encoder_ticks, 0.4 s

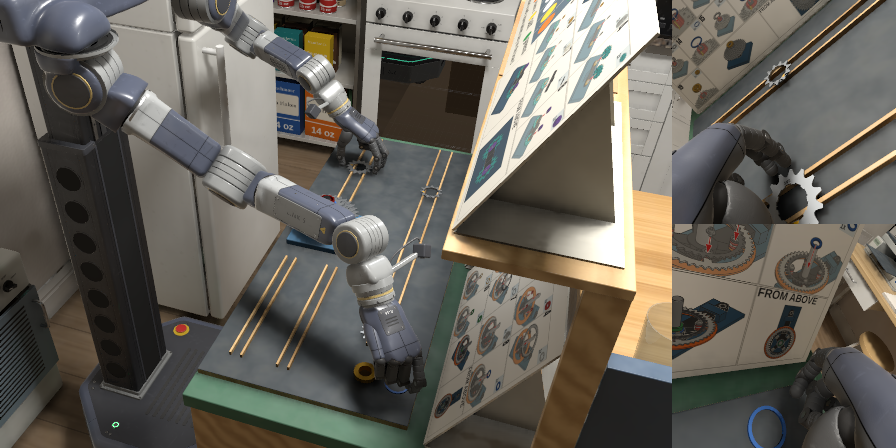R joints -12 54 49 50 -53 -58 26, 672 -341 34, 0 0 -100, 71 -70 0, 31, tips 16 15 108, 16 79 108, 6 44 74, -10 40 66, -21 39 60. L joints 87 52 -110 113 24 -59 39, 435 261 29, 2 0 -100, -100 0 -2, 68, tips 15 -6 124, 24 -88 125, 6 -89 125, -9 -40 66, -21 -39 59. Torso joints 663. Base. Camera 780 -1077 899, -23 76 -61, 95 30 3
1908,2663,2602,2618,1449,1393,2344,31,16,15,108,16,79,108,6,44,74,-10,40,66,-21,39,60,3043,2639,794,3337,2326,1381,2497,68,15,-6,124,24,-88,125,6,-89,125,-9,-40,66,-21,-39,59,663,0,0,2048

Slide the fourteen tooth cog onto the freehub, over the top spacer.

1908,2663,2602,2618,1449,1393,2344,31,16,15,108,16,79,108,6,44,73,-10,40,66,-21,39,60,3044,2639,793,3337,2325,1382,2497,60,15,-9,124,24,-84,125,6,-84,125,-9,-40,66,-21,-39,59,663,0,0,2048
